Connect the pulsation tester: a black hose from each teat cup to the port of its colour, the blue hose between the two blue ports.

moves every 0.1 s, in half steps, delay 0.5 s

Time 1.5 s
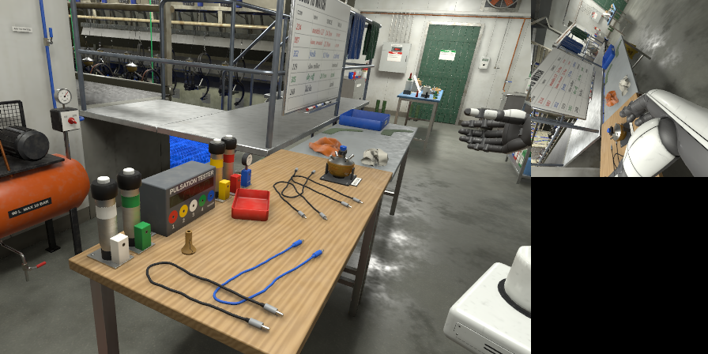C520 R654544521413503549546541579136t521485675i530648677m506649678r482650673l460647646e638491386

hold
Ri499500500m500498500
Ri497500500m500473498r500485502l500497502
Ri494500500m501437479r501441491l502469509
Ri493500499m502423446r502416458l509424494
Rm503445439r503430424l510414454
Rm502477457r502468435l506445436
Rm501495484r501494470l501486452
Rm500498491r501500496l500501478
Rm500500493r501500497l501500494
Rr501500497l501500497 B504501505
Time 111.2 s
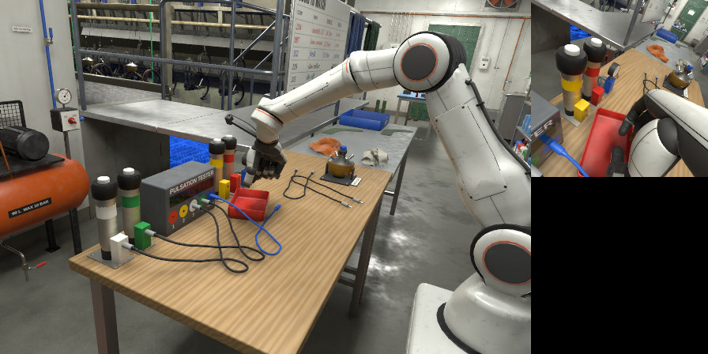C520 R496610520475597500528507596010t524544654i525589656m509562603r486557590l470554582e571504421

R527536518
R509522509500500500500
hold
hold
hold
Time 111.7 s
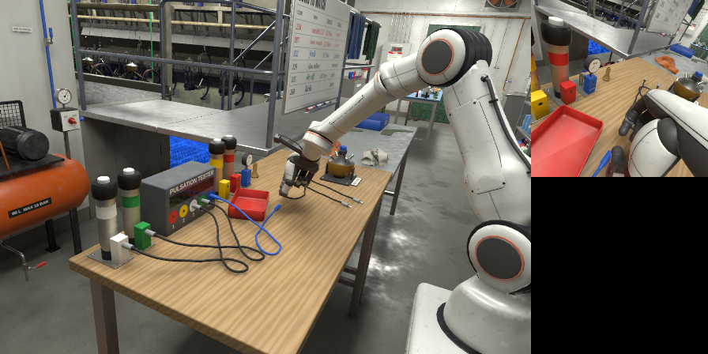C520 R521622535469595503510500599010t524544654i525589656m509562606r486557594l470555585e584501426

hold
hold
hold
hold
hold
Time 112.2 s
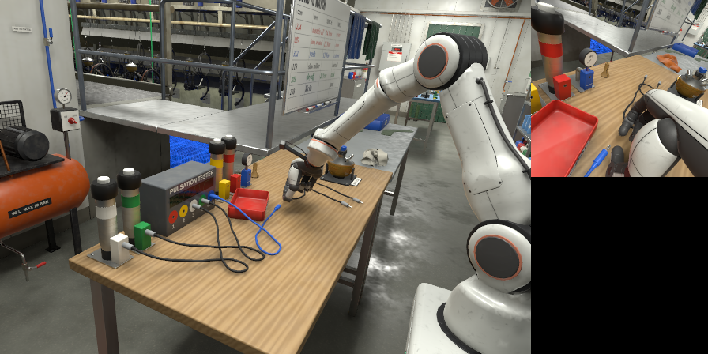C520 R522626537469595503509500600010t524544654i525589656m509562606r486557594l470555585e584503430

R491500500
R480504501
R472508503
R470508504
R469512504
R470516504
R479520502503498501500
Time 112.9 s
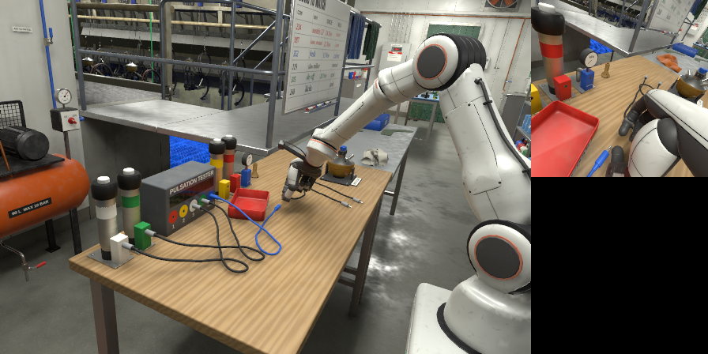C520 R521626537469595503509500600010t524544654i525589656m509562606r486557594l470555585e584503430

R489522501
R497522499
R499516498
R502506499
R504500498
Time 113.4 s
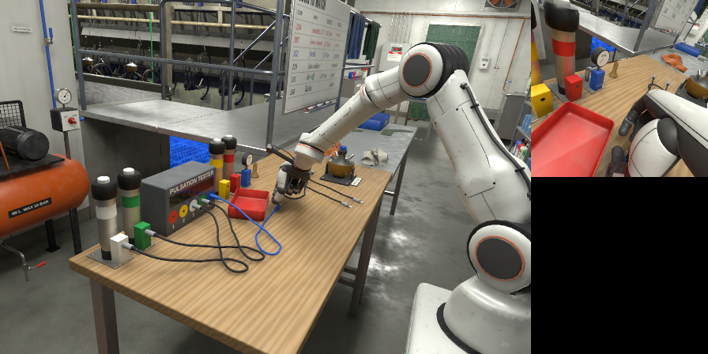C520 R513631538469595503509500600010t524544654i525589656m509562606r486557594l470555585e579508433

R515498495
R526498489
R538498486t500501500
R542498481
R544500480
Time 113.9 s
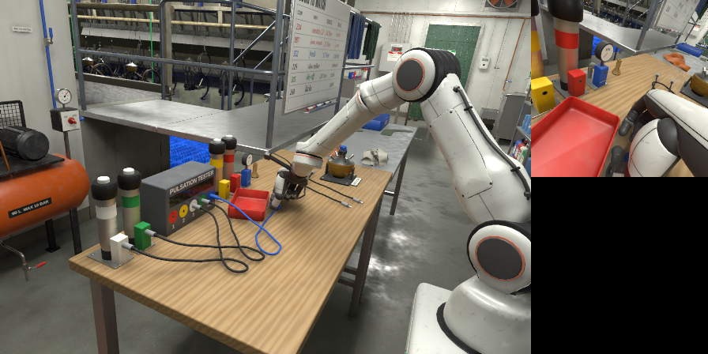C520 R512635538469595503508499600010t524544654i525589656m509562606r486557594l470555585e577510436

R543498483
R533488486
R520474490t500499500
R508468494
R501470497
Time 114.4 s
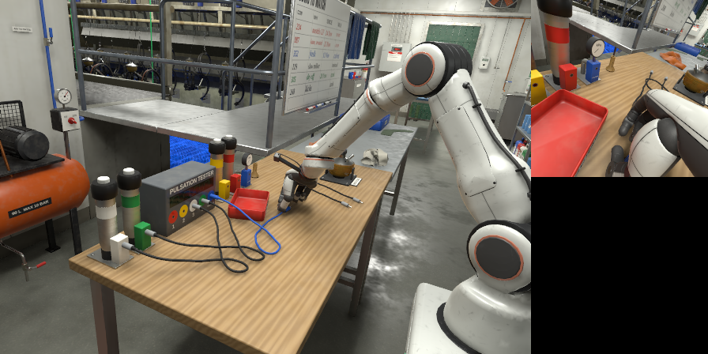C520 R520635535469595503508499600009t525545654i525589656m509562606r486557594l470555585e580507434

R499482498
R499494498
hold
hold
R502484499
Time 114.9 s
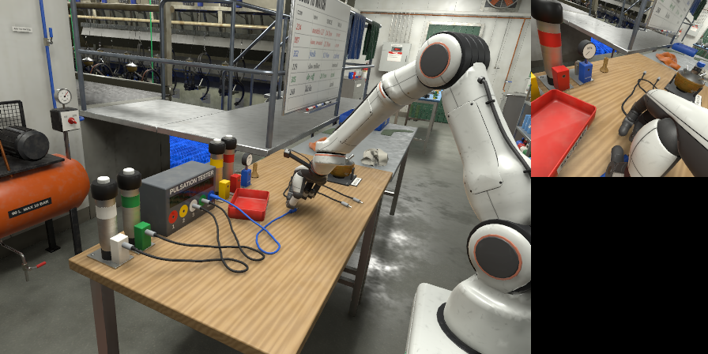C520 R526630533468595504508499600010t524545654i525589656m509562606r486557594l470555585e585503430

R502472499
R502466499
R501472497
R501482497
hold
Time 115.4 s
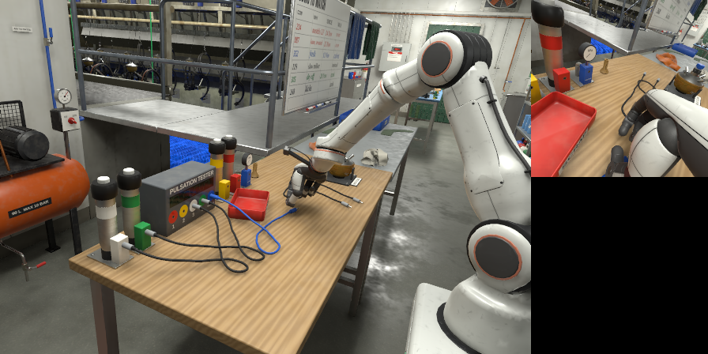C520 R525629533469595503508499600010t524544654i525589656m509562606r486557594l470555585e585502429

R501500497
hold
B501499500
B506492500
B516480500
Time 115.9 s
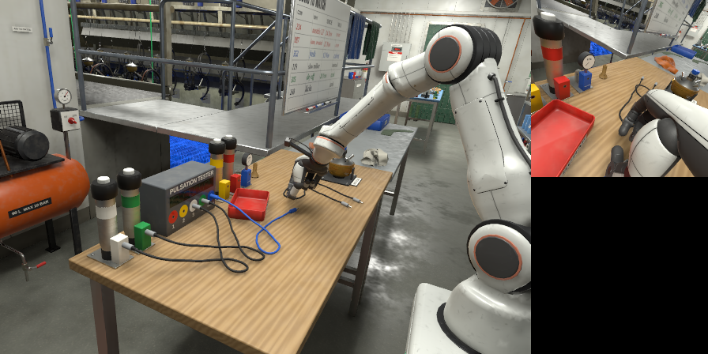C520 R526622533469595503508499600010t524544654i525589656m509562606r486557594l470555585e587500426

B525469500
B529464500
B528465500
B523472500
B513485500
hold
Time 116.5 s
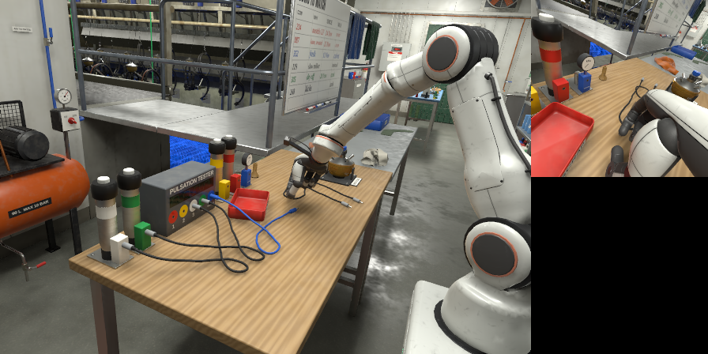C520 R525622537469595504508499600010t524544654i525589656m509562606r486557594l470555585e586500430

hold
hold
hold
hold
hold
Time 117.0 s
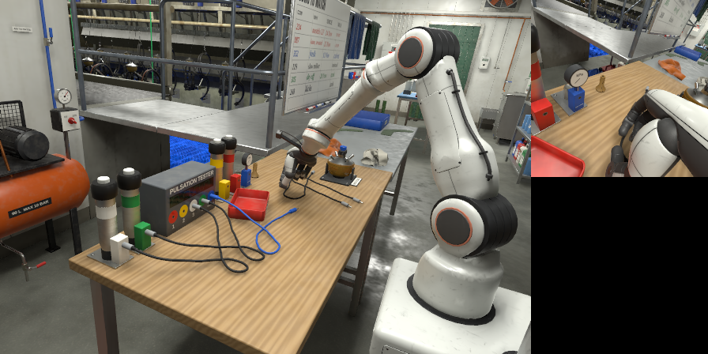C520 R520623558469595503508500600010t524544654i525589656m509562606r486557594l470555585e581500450

hold
R501492488497508499500
R501488479494520496500
R501484470493532495500
R500484464493544495500
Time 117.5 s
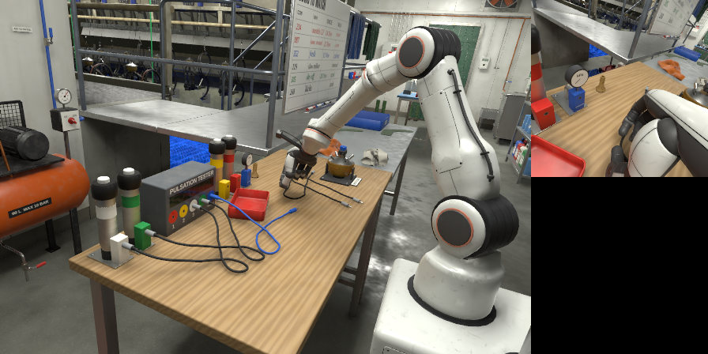C520 R520623557469595503508499600010t524544654i525589656m509562606r486557594l470555585e581500450

R499486458495556494500
R498488456497564495500
R496492457498566496500
R499496458497568499500
R501498462499566503500
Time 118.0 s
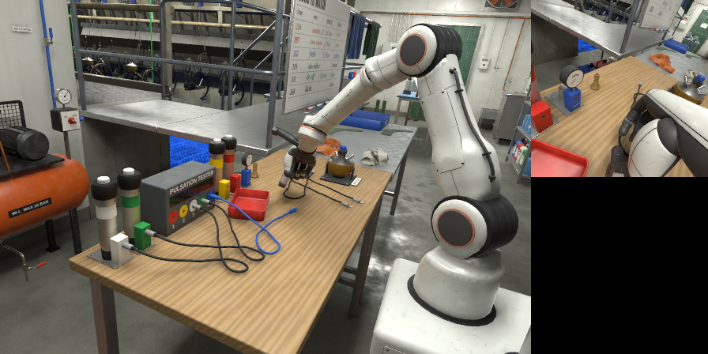C520 R520621554471596504522503598010t524544654i525589656m509562606r486557594l470555585e580498447

R500498464498566505500
R500502464498566505500
R498502465497566504500
R498502465495568503500
R499504467495568503500
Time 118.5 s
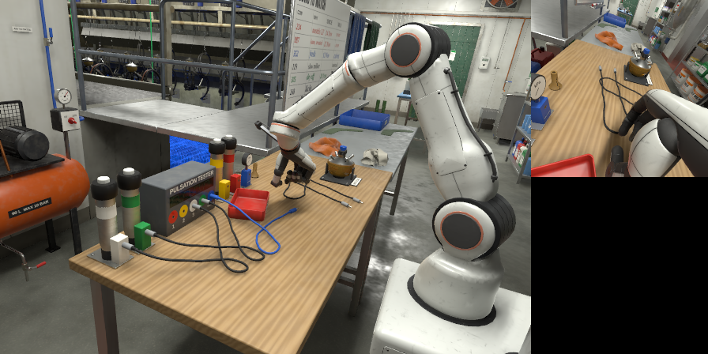C520 R521618544479596516572504569010t525544654i525589656m509562606r486557594l470555585e572500443

R498508465494568501500
R498510465495566498500
R499514467494568496500
R498520470493566495500
R499524476493558495500
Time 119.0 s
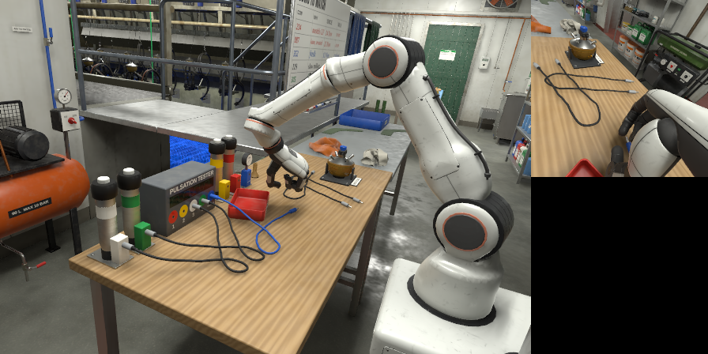C520 R521618535489596527599508514010t525544654i525589656m509562606r486557594l470555585e563506447

R503528483495548494500
R507534492496530496500
R509536500
R508520503
R504504500
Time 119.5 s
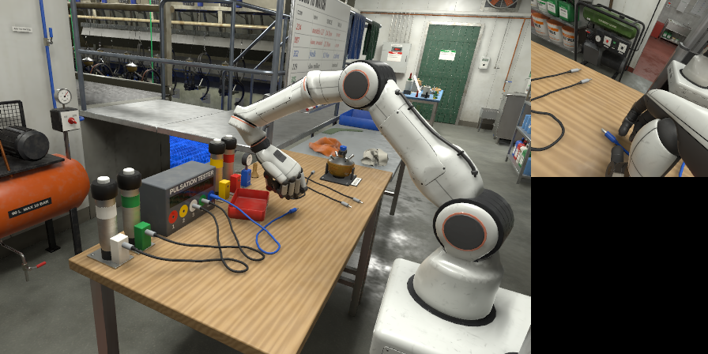C520 R521621526508597524588505452010t525544654i525589656m509562606r486557594l470555585e554520456

hold
hold
hold
hold
R501498497
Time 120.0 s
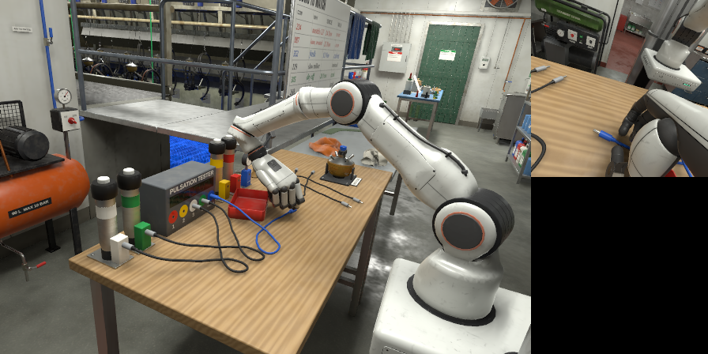C520 R522629524517597518574500433010t525544654i525589656m509562606r486557594l470555585e551529463

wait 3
R510502502500502500500
R518506504
R524510508498502501500
R523514506498504501500
R519522506
R513524503
R506522499
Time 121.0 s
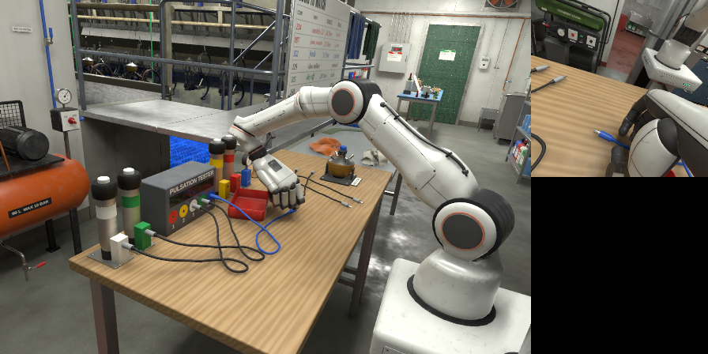C520 R523629524516597518574500433010t525544654i525589656m509562606r486557594l470555585e551529463

R504516498
hold
Rt500500501
R502504499t500502501i500498501
Rt500504501i501496501
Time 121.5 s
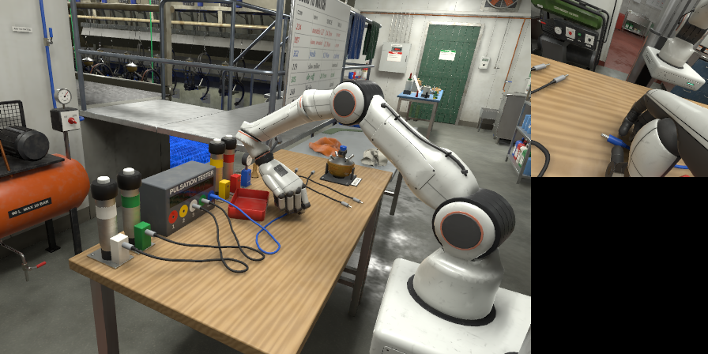C520 R528634526517597517573500431010t525544654i525589656m509562606r486557594l470555585e553530465

hold
Rt499503500i500495500
Rt499502500i500495500
hold
Rt500502501i501496501
Rt500503499i500496499m500500499r500500499l500500499
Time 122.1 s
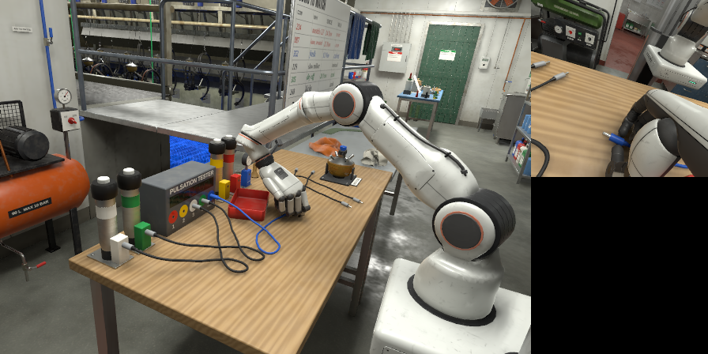C520 R528636526516597517573500431007t525546654i525587656m509562606r486557594l470555585e553530465

Rt502514494i503487493m500500496r500500496l501501497
Rt503524487i504478485m500499495l501501496
R502498499t503526486i505476484m500500495r500500496l501501496
R502482499t503527486i504475484m500500495r500500496l501501496
R502462499t504525487i504477486m500500495r500500496
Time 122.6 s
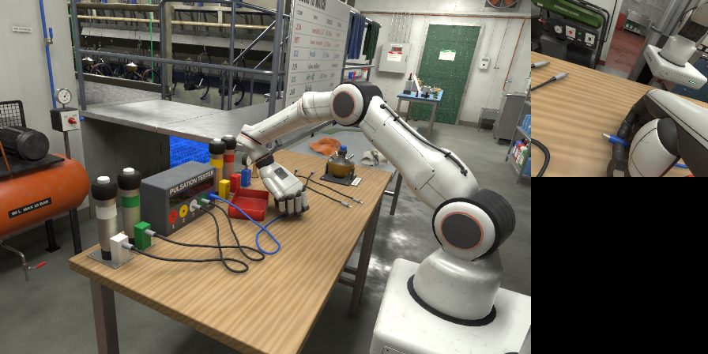C520 R528636526516597517573500431001t525549654i526581656m509562606r486557594l470555585e553530465

R501438497t504521489i504480489m500500496r500501496l500501497
R502420499t503517492i503484492m500500496r500501496l500501497
R502408499t502513494i502488494m500500496r500501496l500501497
R502404499t503516492i503485492m500500496r500501496l500501497
R501426497t503519490i504482489m500501496r499501496l500501497
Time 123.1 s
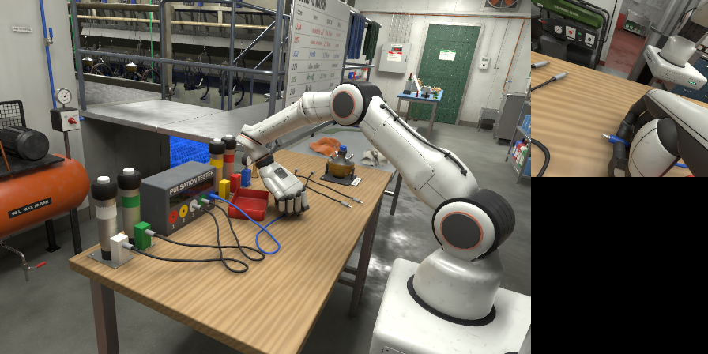C520 R528635526516597517573500431000t524552653i527579655m509562599r486557589l470557580e553530465

R502452499t504522488i505479487l500501497
R502478499t504524486i505477485m500502498r499502498
R502492499t505527484i506475483
Rr500502499
Rt505528484i506474483
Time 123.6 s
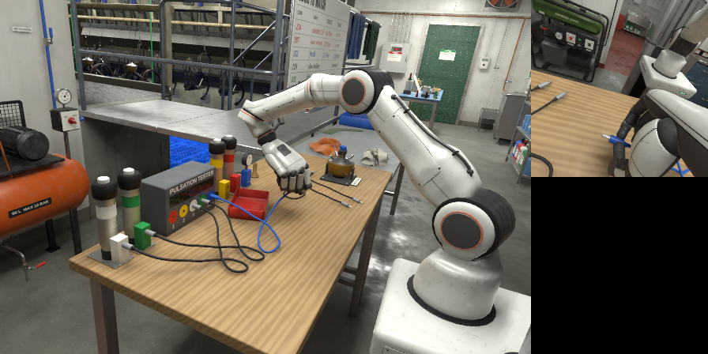C520 R528617526516597517573500432000t524552654i526579656m509562593r486558583l470558575e557522461

R502496499
R501482502503496501500
R498462505504490504500
R498436510504478507500
R498418514504466509500t504526486i505476485
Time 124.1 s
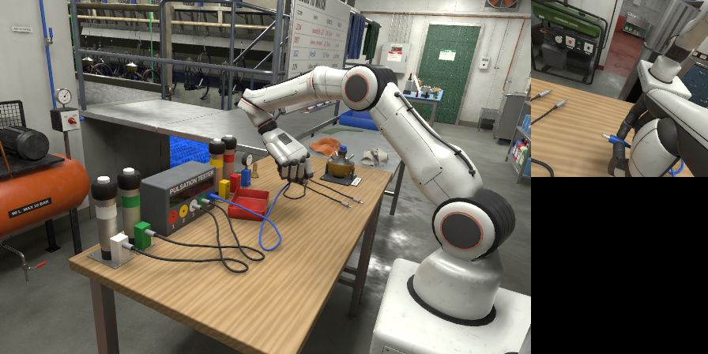C520 R528608526516597517573500431000t524552654i526578656m509564589r486561579l469560572e557520460

R497406517505454511500t504523488i504479488
R498402519505448511500t504526486i505476485
R497398521507444510500t505528484i505474483
R495404525508444507500
R488418539509442504500
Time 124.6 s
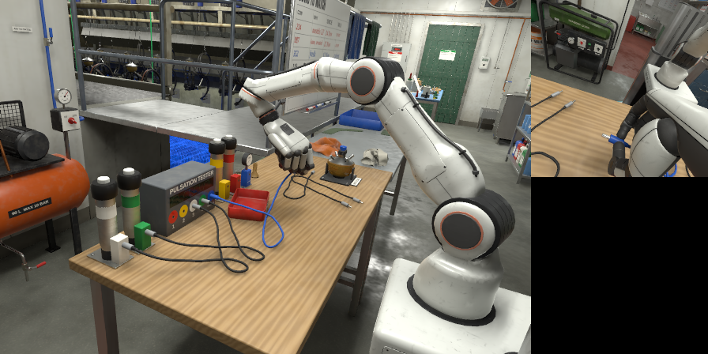C520 R527598529510597521581504441000t524552654i526578656m509564589r486561579l469560572e559516457

R480438555513444503500
R473466572513444498500
R470496578511444495500
R471538577505444493500
R474574569499444494500
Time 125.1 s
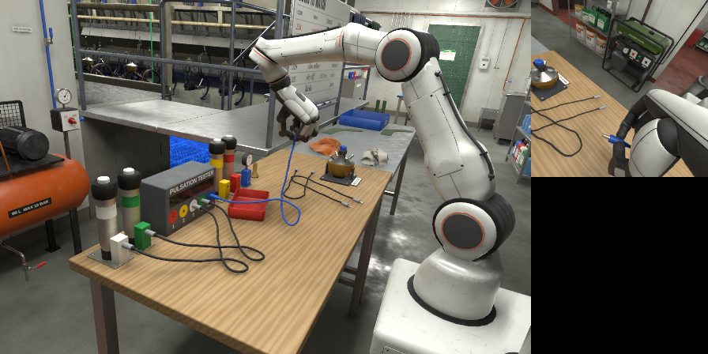C520 R525572536489596526598515488000t524553654i527579656m509564589r486561579l469560572e569502445

R480602550493446495500
R488620535487450497500
R495622525487454502500
R496624524488458504500
R494628523489462505500
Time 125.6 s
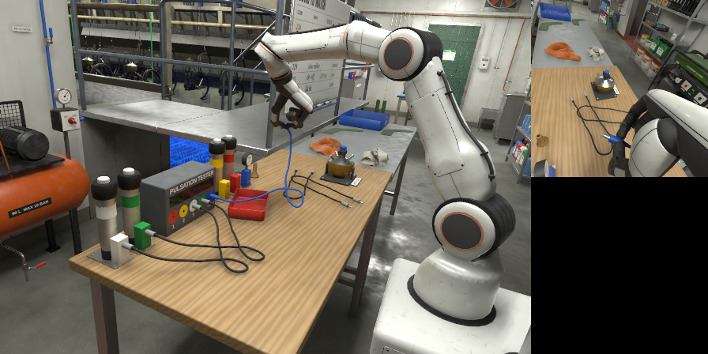C520 R517572554479595521591511540000t524553654i527579656m509564589r486561579l469560572e571501445

R490622525492466506500
R478600527495474507500
R464570527499486507500
R461540524503494505500
R466518517
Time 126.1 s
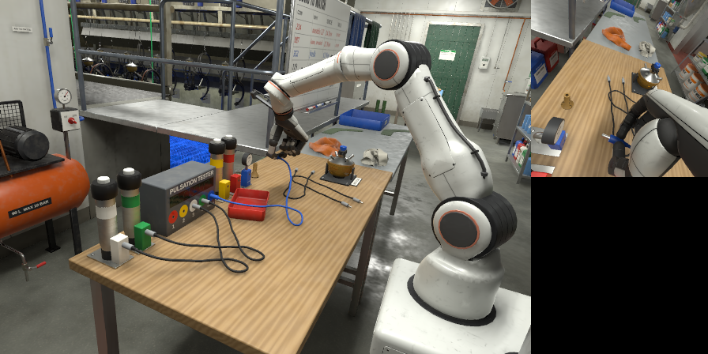C520 R513600562476597501567516573000t524553654i527579656m509564589r486561579l469560572e570507454

R482504509501502502500
hold
hold
R501498497t505525486i504477486m500500499
R499498498t505521489i504481489m500501497r499502497l500501498
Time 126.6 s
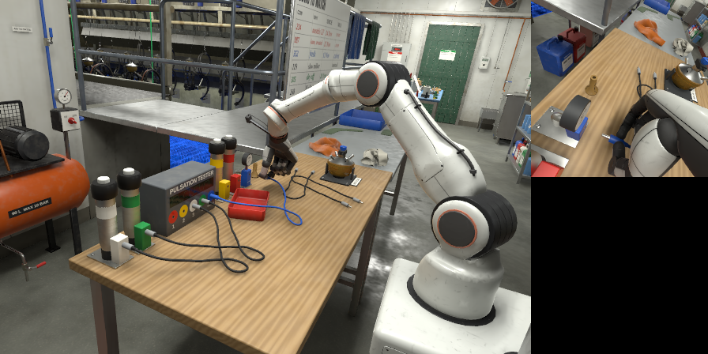C520 R505624569473596491549522584000t524553654i527579656m509564589r486561579l469560572e566518464

R491498500t504517492i502484492
R482498504502498499500t503513494i502488494
R479498506m500500501r500500501l500500501
R479498506l501499502
R485496505t503515492i503486492m500499502
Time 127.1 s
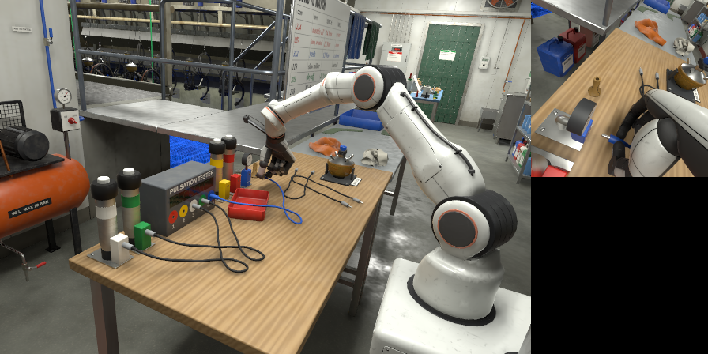C520 R503624570473596491550522584000t524552654i527579656m509564588r486561579l469560572e564520466

R491498504t503518490i504483490r500500501
R495496503t503521489i504481489
R496498500t502517491i503484491r500500499
Rt502513494i503488494m500501500
R496498500t503516492i503485492
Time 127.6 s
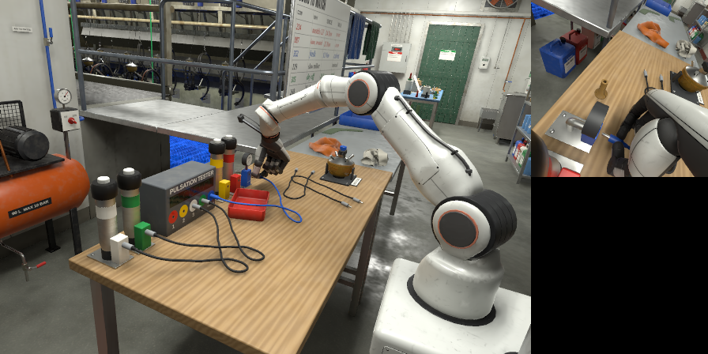C520 R498624572473596491550521584000t525552654i526579657m509565587r486562578l468560571e562524467

Rt503519490i504482489r499500500
Rt504522488i504479487m500500501
Rt504525486i505477485
Rt505527484i506475483
Rt505528483i506474482
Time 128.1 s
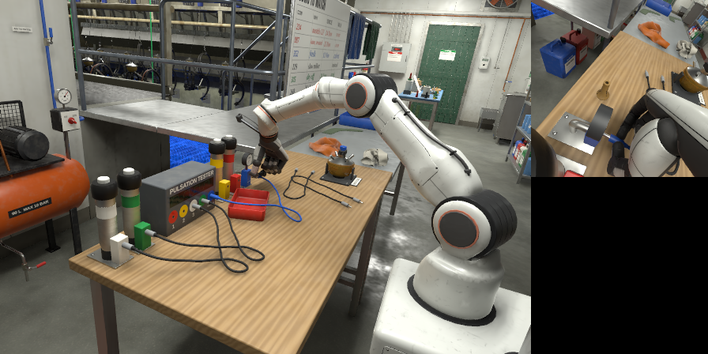C520 R497624573473596491550522584000t525552654i526579657m509564588r486562579l468560572e561525468

R501496497
R503496496t505528484i506474483
R503500496
R504502498
R500500500t504524486i505477485m500500499
R498498501t503520489i504480489m500501497r500501498l500501498
R496498500t503516492i503484492
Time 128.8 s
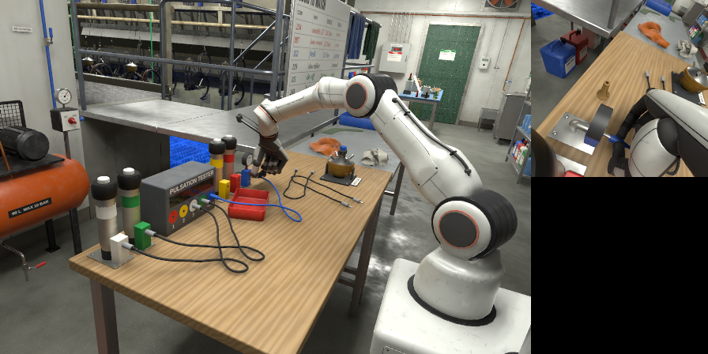C520 R497624573473596491550522584000t525553654i526579656m509565589r485561579l468560572e561525468

R496498500t503517491i503483491m500500499r500501499l500500499
Rt504520489i504480488m500499501l501499501
R496496500t504523488i504477486m500499502r500500501
Rt504526485i502475483
Rt505528483i504473481l501500501
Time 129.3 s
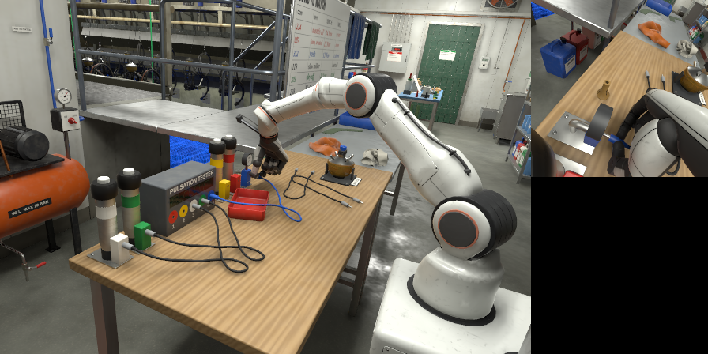C520 R497625573473596491550522584000t525553654i526579656m509565588r485561579l468560571e561525468

Rt506528483i506474482r500500501
Rm500500501
R499496498
R503496496
R504492496
